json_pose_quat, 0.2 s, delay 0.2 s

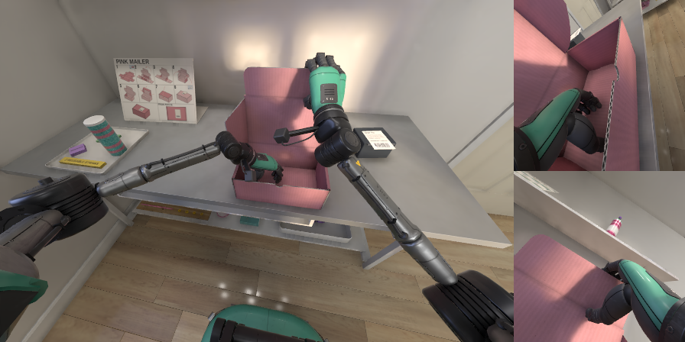R 636 -31 1089, 93 17 -32, 31 5 95, 63, tips 15 8 124, 21 86 125, 4 86 126, -13 86 122, -28 91 108. L 528 59 797, 1 0 -100, -55 84 -1, 62, tips 15 -9 124, 21 -85 125, 4 -86 125, -13 -86 122, -28 -88 110. Base. Head 10 38. Camera 151 15 1264, 67 14 -73, 17 -98 -3
{"right": {"position": [0.636, -0.031, 1.089], "rotation": [0.372, 0.524, 0.620, 0.450], "gripper": 0.063, "thumb": [0.015, 0.008, 0.124], "index": [0.021, 0.086, 0.125], "middle": [0.004, 0.086, 0.126], "ring": [-0.013, 0.086, 0.122], "little": [-0.028, 0.091, 0.108]}, "left": {"position": [0.528, 0.059, 0.797], "rotation": [0.007, -0.285, 0.958, -0.001], "gripper": 0.062, "thumb": [0.015, -0.009, 0.124], "index": [0.021, -0.085, 0.125], "middle": [0.004, -0.086, 0.125], "ring": [-0.013, -0.086, 0.122], "little": [-0.028, -0.088, 0.110]}, "base": [0.000, 0.000, 0.000], "head": [0.176, 0.662]}

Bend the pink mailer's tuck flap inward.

{"right": {"position": [0.657, -0.033, 1.071], "rotation": [0.427, 0.477, 0.566, 0.519], "gripper": 0.062, "middle": [0.004, 0.086, 0.125], "little": [-0.028, 0.088, 0.109]}, "left": {"position": [0.528, 0.060, 0.792], "rotation": [0.003, -0.285, 0.959, 0.004], "gripper": 0.064, "thumb": [0.014, -0.007, 0.125], "index": [0.021, -0.086, 0.126], "middle": [0.003, -0.087, 0.125], "little": [-0.028, -0.089, 0.109]}}
